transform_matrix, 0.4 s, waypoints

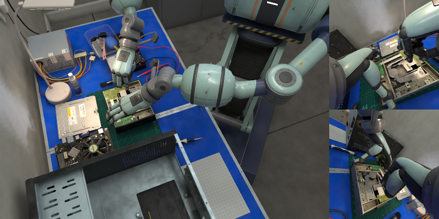R 434 -372 86, 26 3 -97, 96 10 26, 0, tips 21 44 80, 17 47 124, 6 43 74, -10 40 66. L 499 -319 62, -15 -16 -98, -72 69 0, 96, tips 15 36 106, 21 -130 107, 4 -130 108, -13 -131 105. Camera 892 -16 855, -47 -21 -85, -41 91 0
right matrix: -0.105 0.961 0.255 0.434 0.994 0.101 0.029 -0.372 0.002 0.257 -0.966 0.086; gripper: 0.000; thumb: 0.021 0.044 0.080; index: 0.017 0.047 0.124; middle: 0.006 0.043 0.074; ring: -0.010 0.040 0.066
left matrix: -0.674 -0.724 -0.146 0.499 -0.707 0.690 -0.158 -0.319 0.215 -0.003 -0.977 0.062; gripper: 0.096; thumb: 0.015 0.036 0.106; index: 0.021 -0.130 0.107; middle: 0.004 -0.130 0.108; ring: -0.013 -0.131 0.105

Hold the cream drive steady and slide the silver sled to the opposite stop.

right matrix: -0.105 0.961 0.255 0.440 0.994 0.101 0.029 -0.373 0.002 0.257 -0.966 0.080; index: 0.017 0.048 0.125
left matrix: -0.674 -0.724 -0.146 0.497 -0.707 0.690 -0.157 -0.321 0.215 -0.003 -0.977 0.054; thumb: 0.015 0.036 0.107; middle: 0.004 -0.131 0.107; ring: -0.013 -0.131 0.104
